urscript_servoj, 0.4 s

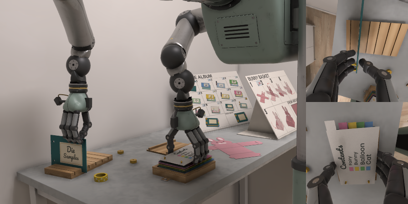R joints 84 4 -118 118 -70 -18 25, 306 -22 58, 2 -6 -100, -100 4 -2, 97, tips 0 -62 145, 23 53 147, 0 53 146, -23 53 146. L joints 99 19 -127 81 -63 11 -109, 586 180 120, 0 10 -99, 16 -98 -10, 9, tips 0 14 145, 23 -13 146, 0 -13 147, -23 -13 147. Torso joints 817. Base. Camera -289 830 376, 64 -76 -14, -77 -64 -4
servoj([1.4708, 0.0713, -2.0679, 2.0517, -1.2254, -0.3149, 0.4304]) # right
rq_move(59) # right
set_thumb([0.000, -0.062, 0.145]) # right
set_index([0.023, 0.053, 0.147]) # right
set_middle([0.000, 0.053, 0.146]) # right
set_ring([-0.023, 0.053, 0.146]) # right
servoj([1.7325, 0.3303, -2.2118, 1.4210, -1.0995, 0.1897, -1.8942]) # left
rq_move(236) # left
set_thumb([0.000, 0.014, 0.145]) # left
set_index([0.023, -0.013, 0.146]) # left
set_middle([0.000, -0.013, 0.147]) # left
set_ring([-0.023, -0.013, 0.147]) # left
set_torso([0.817])
set_base([0.000, 0.000, 0.0000])

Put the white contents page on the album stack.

servoj([1.4685, 0.0721, -2.0699, 2.0500, -1.2233, -0.3174, 0.4285]) # right
rq_move(58) # right
set_thumb([0.000, -0.063, 0.145]) # right
set_index([0.023, 0.054, 0.147]) # right
set_middle([0.000, 0.054, 0.146]) # right
set_ring([-0.023, 0.054, 0.146]) # right
set_base([0.000, 0.000, 0.0001])
